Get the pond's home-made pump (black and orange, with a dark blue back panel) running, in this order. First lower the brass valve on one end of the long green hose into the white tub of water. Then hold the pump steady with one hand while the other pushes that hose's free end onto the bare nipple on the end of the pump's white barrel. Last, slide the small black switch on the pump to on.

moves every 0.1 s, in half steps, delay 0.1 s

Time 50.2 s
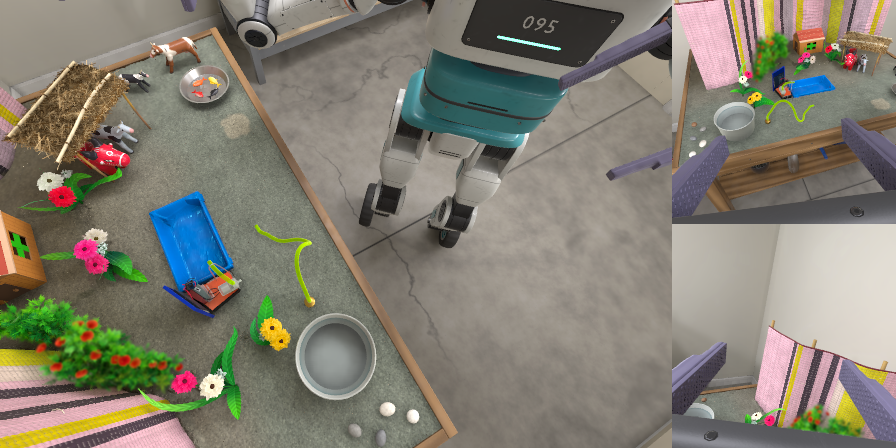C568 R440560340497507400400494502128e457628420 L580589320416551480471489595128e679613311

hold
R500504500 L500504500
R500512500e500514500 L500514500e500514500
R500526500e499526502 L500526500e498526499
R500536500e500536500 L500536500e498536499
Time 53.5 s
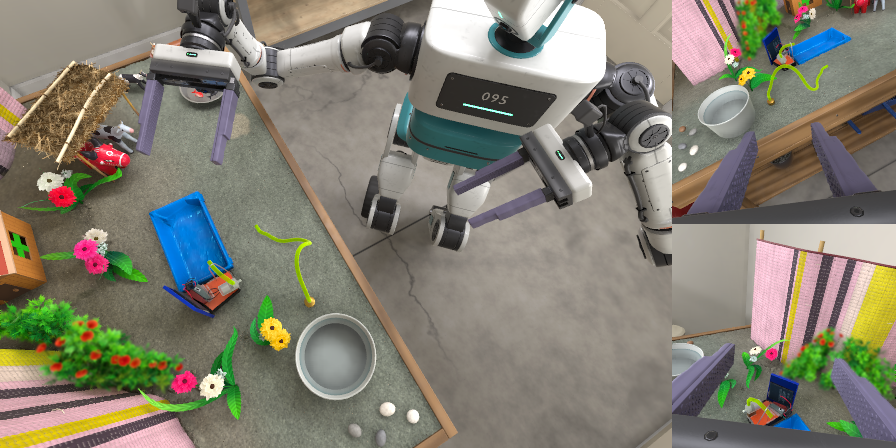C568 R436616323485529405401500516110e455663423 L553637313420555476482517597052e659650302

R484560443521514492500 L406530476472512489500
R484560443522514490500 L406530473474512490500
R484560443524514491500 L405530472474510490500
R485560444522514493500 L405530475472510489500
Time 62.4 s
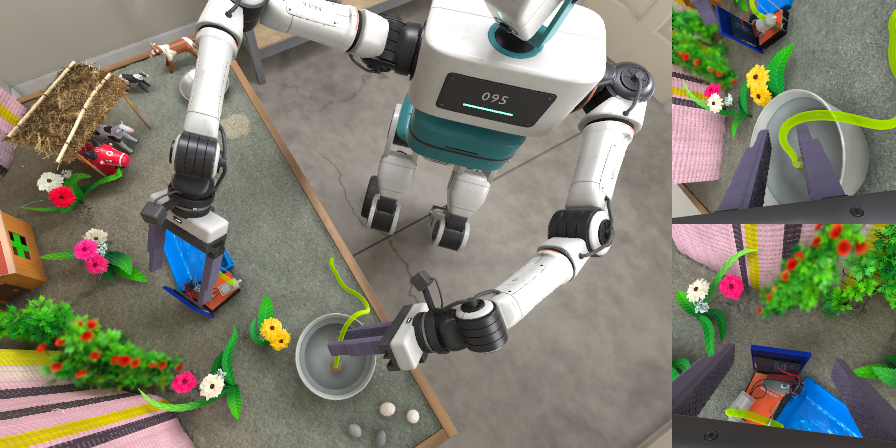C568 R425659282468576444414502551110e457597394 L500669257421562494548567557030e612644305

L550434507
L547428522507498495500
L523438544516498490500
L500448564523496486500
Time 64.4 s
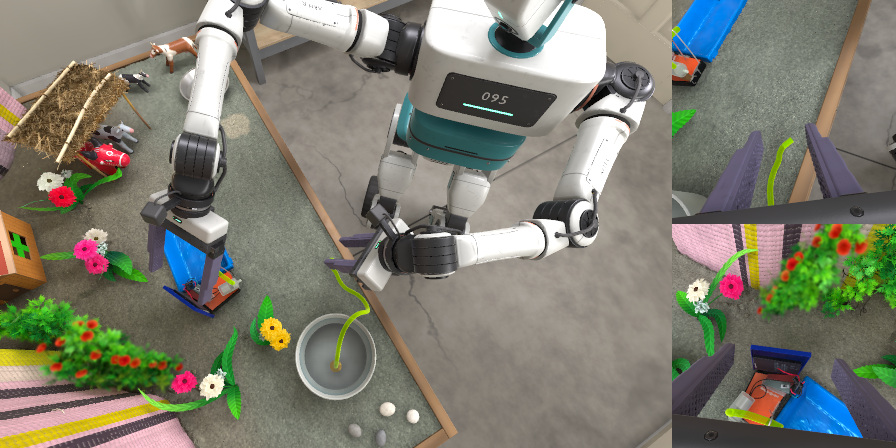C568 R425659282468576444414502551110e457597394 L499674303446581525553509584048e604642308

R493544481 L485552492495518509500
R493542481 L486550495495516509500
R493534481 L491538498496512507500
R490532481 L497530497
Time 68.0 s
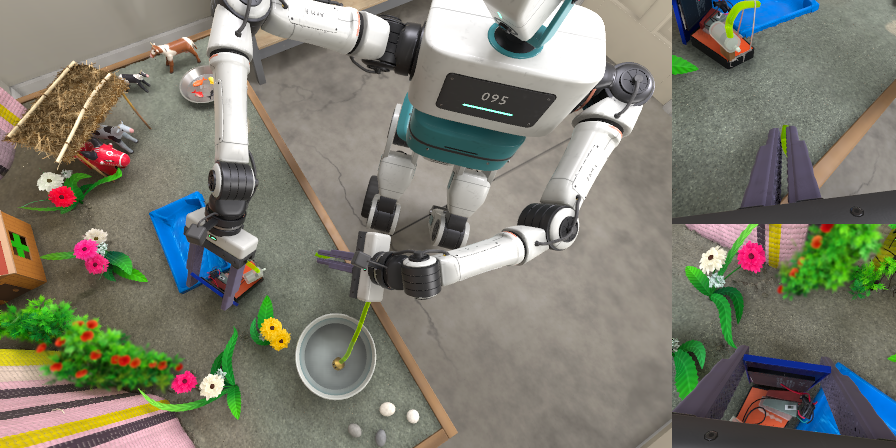C568 R435674281468576444414502551079e458596389 L491684304435568533512466593007e603652311

R522500511 L490496505524474494500e500516506
R522500511 L492496506522474496500
R525500511 L493494505522472496500
R525498511 L493494502524472494500
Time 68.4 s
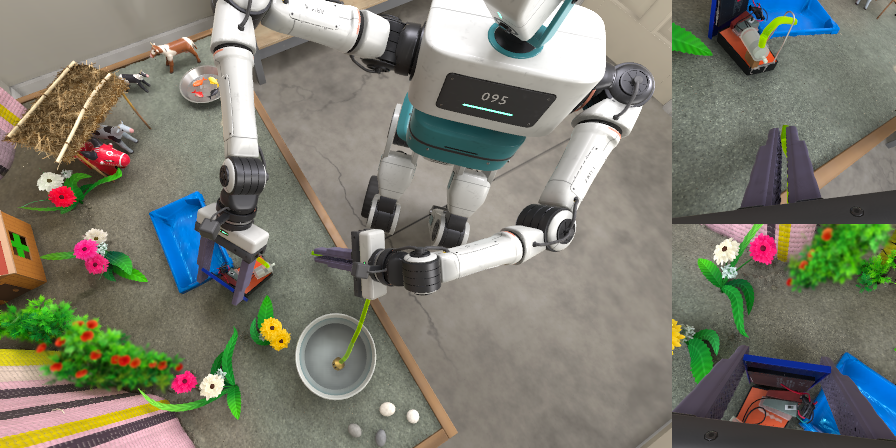C568 R440674283469577444414502550079e458595391 L489683305431565531491450586007e604656312

R525500511 L493496502524474494500
R525500511 L492498503524474494500
R525500511 L492496503524472494500
R522500511 L492494503524474494500
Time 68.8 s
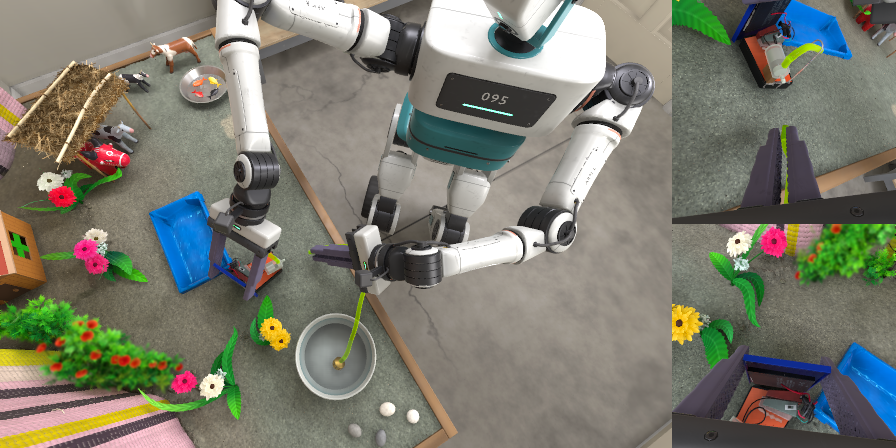C568 R446674285469577444414502550079e459594392 L487682306427563528472436572007e605657312

R520500510 L493496502524474494500
R519502509 L492496503524472494500
R513502506 L493496505524472494500
R506504502 L493496505524474494500
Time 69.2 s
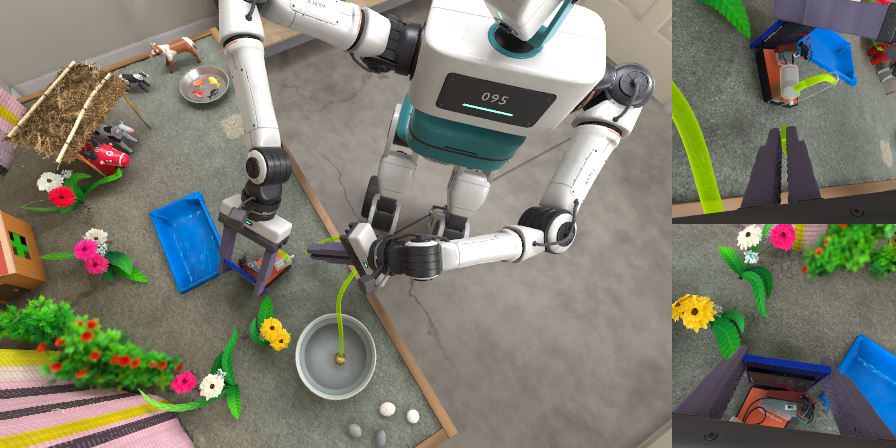C568 R450674288469577444414502550079e459593393 L486681307425562523456427551007e606659312

R502506501 L493496502522476496500
L496498502514484496500
hold
L500498500
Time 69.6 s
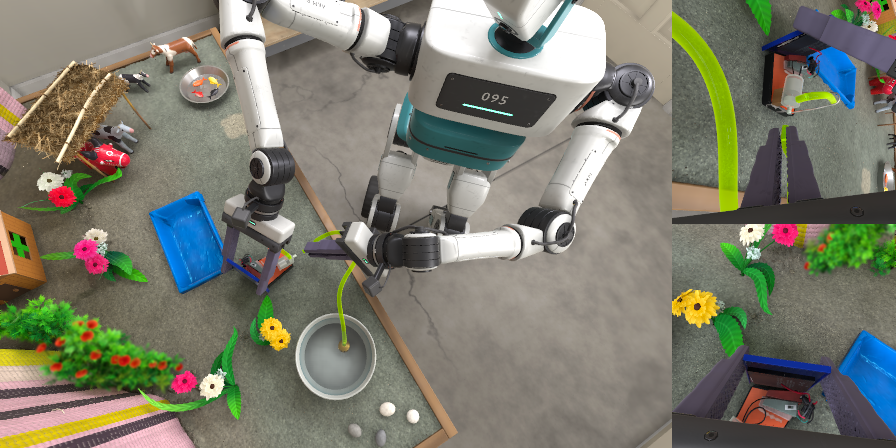C568 R451675288469577444414502550079e459593393 L484681307423561520445422531007e606659312

hold
L498500499
L490500494
L478498489
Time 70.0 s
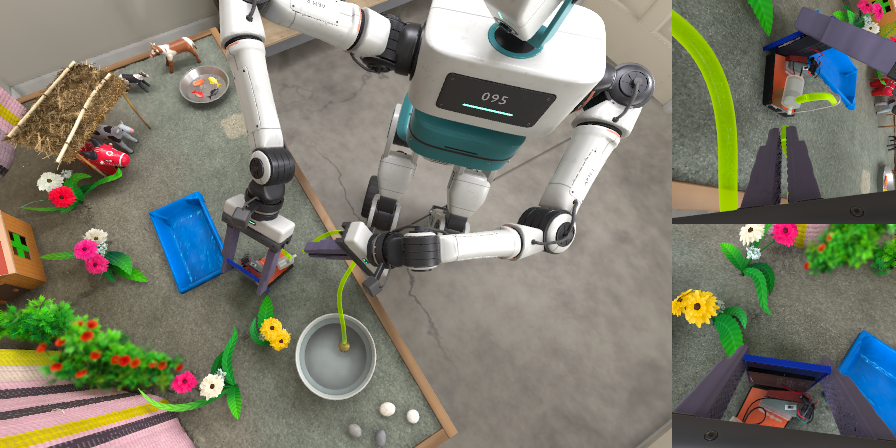C568 R451675288469577444414502550079e459593393 L484681307424561520446422531007e605659312

R500500500 L478498489
L485498490
L488500492
L487500494
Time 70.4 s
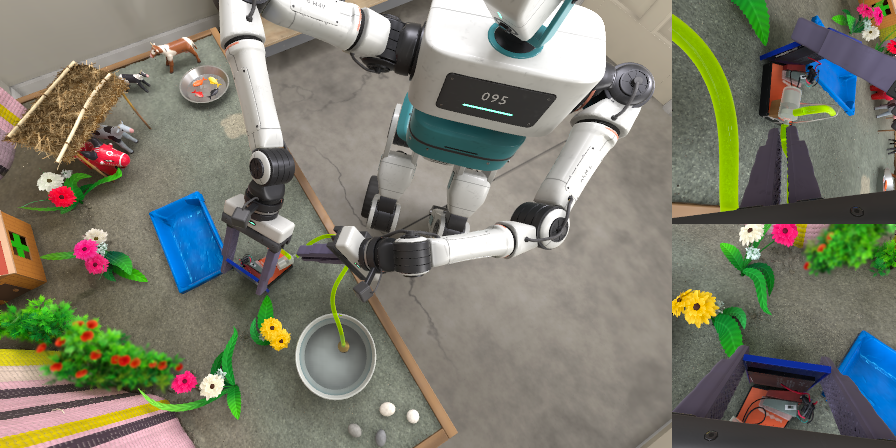C568 R451675288469576444414501550079e459593393 L480681305424562520445422531008e602656313

L485498492
L485498490
L484500488
L482500490
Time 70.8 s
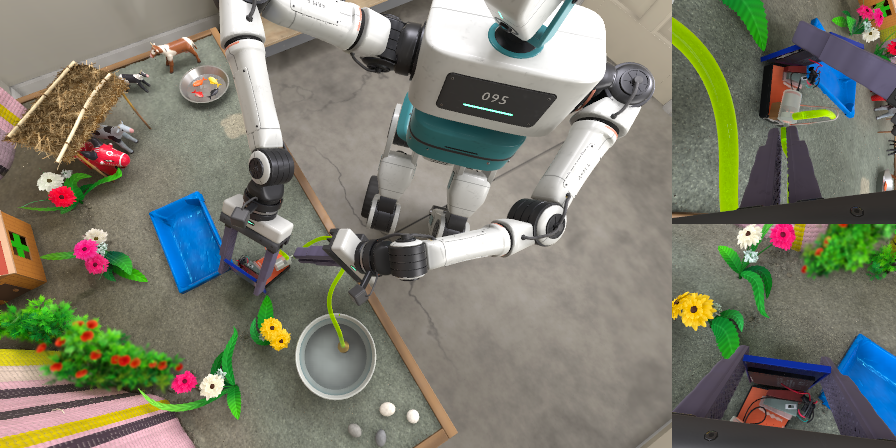C568 R450675288468576443413501550079e459593393 L479680304424562521445422531008e599654314

L482500490
L487502494
L495500496e507496495
L503500500e518500489
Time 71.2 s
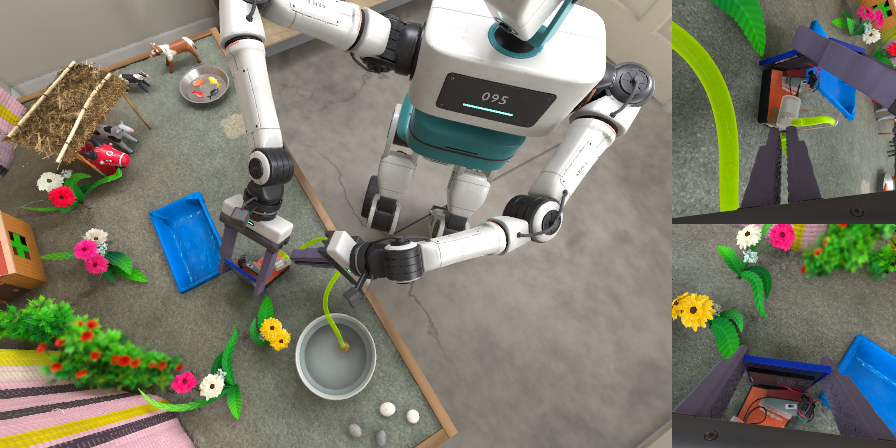C568 R450674288468576444414501550079e459593393 L477680303424562521445423532007e596653316

L507500504e522506490
L510500506
L512500508
L512498505
